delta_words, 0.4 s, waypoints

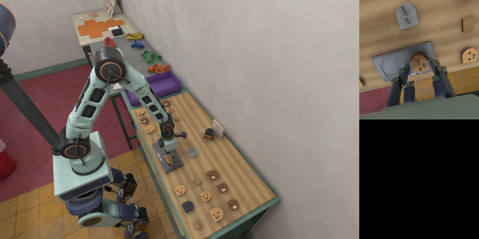R -82 923 585, 0 100 0, 44 0 -90, 62. Base. Camera 995, -2 73 68, 100 3 0

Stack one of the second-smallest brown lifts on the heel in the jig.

R left 2 up 22 away 8 open 3
